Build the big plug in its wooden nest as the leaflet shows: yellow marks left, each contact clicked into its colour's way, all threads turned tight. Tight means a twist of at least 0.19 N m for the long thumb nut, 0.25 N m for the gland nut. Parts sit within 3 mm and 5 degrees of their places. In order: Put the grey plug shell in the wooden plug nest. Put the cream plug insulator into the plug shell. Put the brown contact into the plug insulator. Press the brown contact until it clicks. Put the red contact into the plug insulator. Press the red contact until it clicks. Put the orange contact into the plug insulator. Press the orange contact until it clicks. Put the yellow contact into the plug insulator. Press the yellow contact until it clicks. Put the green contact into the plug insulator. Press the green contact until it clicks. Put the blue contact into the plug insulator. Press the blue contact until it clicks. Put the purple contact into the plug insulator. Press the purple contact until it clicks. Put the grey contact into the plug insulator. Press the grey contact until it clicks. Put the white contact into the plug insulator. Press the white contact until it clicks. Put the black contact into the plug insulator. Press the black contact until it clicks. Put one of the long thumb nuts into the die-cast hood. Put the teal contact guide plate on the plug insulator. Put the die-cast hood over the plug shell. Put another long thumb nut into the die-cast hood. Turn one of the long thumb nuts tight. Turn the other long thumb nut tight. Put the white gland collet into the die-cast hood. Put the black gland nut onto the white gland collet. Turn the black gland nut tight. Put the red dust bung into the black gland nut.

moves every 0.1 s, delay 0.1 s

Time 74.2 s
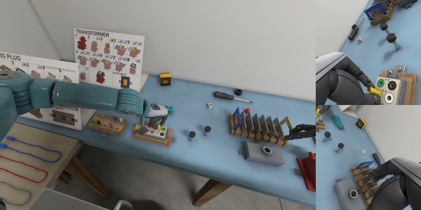C548 R604594288501600500474500597096t515488623i521606624m504606625e633536197 L502626333500600500418500443003t516467624i516441626m507456567e412557310 E515548

Lt500503500i499495499m500500502
hold
Lm500500502
Lm500500502
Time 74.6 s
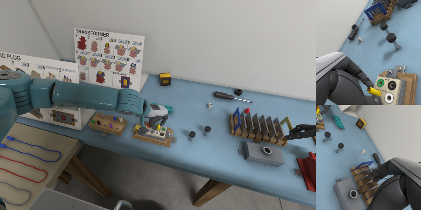C548 R604594288501600500474500597096t515488623i521606624m504606625e633536197 L502626333500600500418500443009t516470624i515436625m507456569e412557310 E515548

Lm500500502
L500499501m500500502
L500494500m500500502
L499488499t499500500m500500502
L495485496m499500502
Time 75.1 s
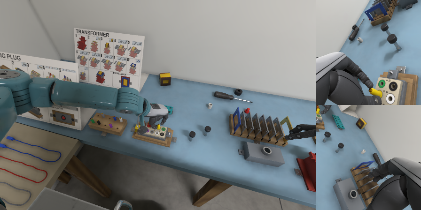C548 R604594288501600500474500597096t515488623i521606624m504606625e633536197 L502624333500600500418500443009t516470624i515436625m507456572e412556310 E515548

L490485494m499500502
L490494493i500501500
L492505495m500500501
L496510497
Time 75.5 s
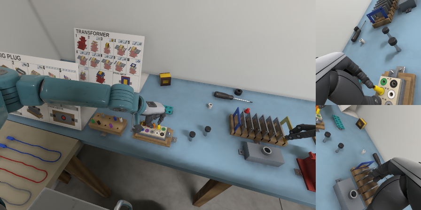C548 R604594288501600500474500597096t515488623i521606624m504606625e633536197 L498620331501600501418501443009t515470624i515436625m506457574e408554308 E515548

L497512498499501501500
L497512498
hold
hold
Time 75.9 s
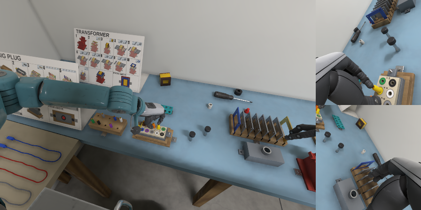C548 R604594288501600500474500597096t515488623i521606624m504606625e633536197 L498621331502600502417502444009t515470624i515436625m506457574e407555308 E515548

L499504499i500501501
L500496500
L500491501
L497489501i500503500
L483493503i500501500e485490494
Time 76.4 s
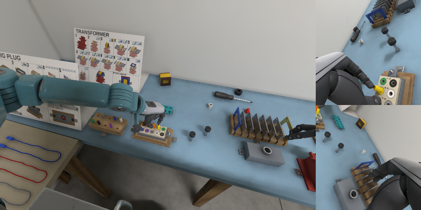C548 R604594288500600500474500597096t515488623i521606624m504606625e633536197 L498618331500600500417500444009t515470624i515436626m506457574e407553308 E515548

L468497506e475488487
L457500507i500499499e467488480
L451501508e466488476
L450502509
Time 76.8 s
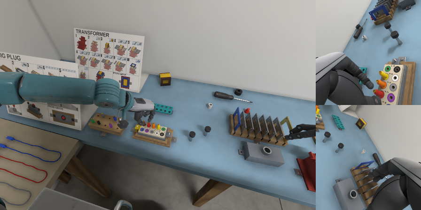C548 R604594288500600500474500597096t515488623i521606624m504606625e633536197 L484617333500600500417500444008t515470624i515437625m506457574e394548300 E515548

L450502508
L449502509
L449502509
L449502508
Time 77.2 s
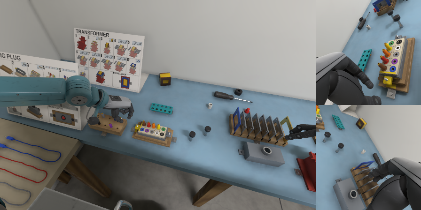C548 R604594288500600500474500597096t515488623i521606624m504606625e633536197 L462618337500600500417500444009t515471624i515437625m506456574e382544288 E515548

L449502508
L449502509
L451502509
L457505507
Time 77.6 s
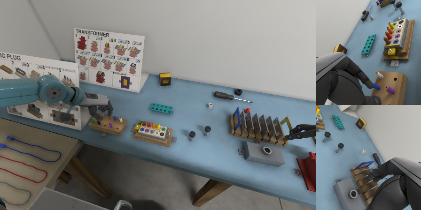C548 R604594288500600500474500597096t515488623i521606624m504606625e633536197 L440619341500600500418500443009t515471624i515437625m506456574e376542278 E515548

L465509505
L479517503
L492523502
L499522501
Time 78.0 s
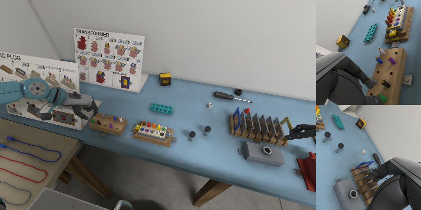C548 R604594288501600500474500597096t515488623i521606624m504606625e633536197 L427624343500600500417500444009t515471624i515437625m506456574e375543277 E515548

L500515500
L500508499
hold
hold
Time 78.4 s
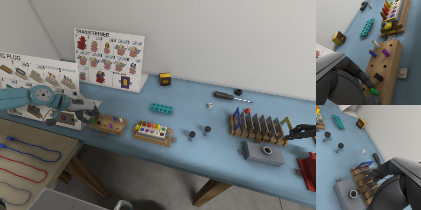C548 R604594288501600500474500597096t515488623i521606624m504606625e633536197 L427630343500600500417500444009t515471624i515437625m506456574e376544278 E515548

hold
hold
hold
L501499501
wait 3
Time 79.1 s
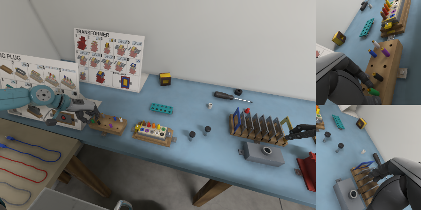C548 R604594288501600500474500597096t515488623i521606624m504606625e633536197 L428629343500600500417500444009t515471624i515437625m506456574e376544279 E515548

Lt500495500i500503500
hold
Lt500495500i500503500
Lt500495500i500504500
Lt500495500
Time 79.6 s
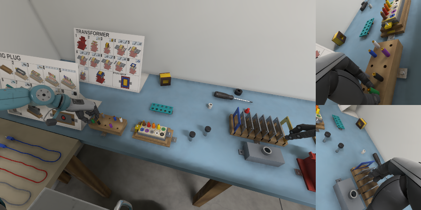C548 R604594288501600500474500597096t515488623i521606624m504606625e633536197 L428629343500600500417500444001t515465625i516440625m506457574e376544279 E515548

Lt500495500i500504500
Lt500498499i500501499
Lt501495498i501504498m500500498
L500497500m500500497
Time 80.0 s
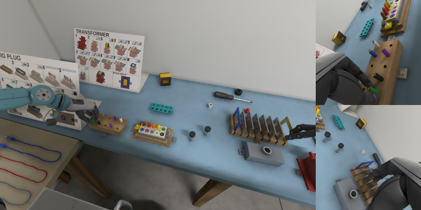C548 R604594288501600500474500597096t515488623i521606624m504606625e633536197 L428629343500600500417500444000t515464625i516441625m506456574e376544279 E515548

L500491500t501494498i501506499
L500481500m500500497
L500471500m500500497
L502461500m500500497
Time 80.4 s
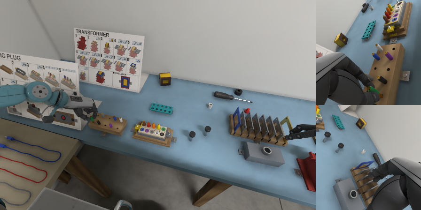C548 R604594288501600500474500597096t515488623i521606624m504606625e633536197 L428622343500600500417500444000t515463624i516441626m506456570e375542276 E515548

L504455499
L517461498m500500497
L536477495
L549491494
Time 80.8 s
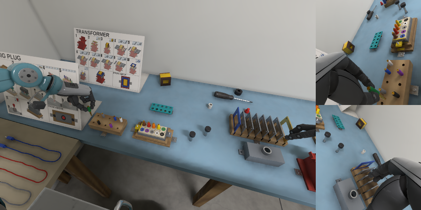C548 R604594288501600500474500597096t515488623i521606624m504606625e633536197 L435606342500600500417500444000t515463624i516442626m506456567e374540275 E515548

L554498493e512501525
L555500492e516499529
L554499492e519499531
L554500492
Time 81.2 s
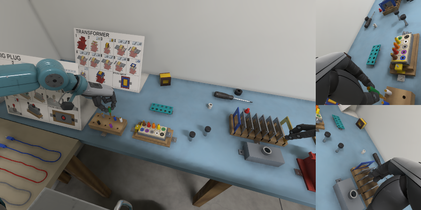C548 R604594288501600500474500597096t515488623i521606624m504606625e633536197 L461606338499600500417499444000t515463624i516442626m506456566e381540287 E515548

L554500493
L555500493
L555500492
L554500492
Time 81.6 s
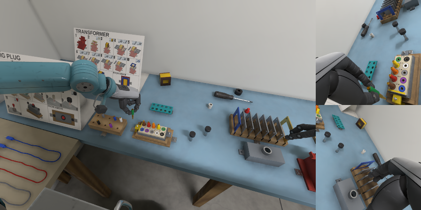C548 R604594287501600500474500597096t515488623i521606624m504606625e633536197 L485606335499600500417499444000t515463624i516442626m506456566e394542301 E515548

L554500493
L550502493
L544504494e540505520
L531511495
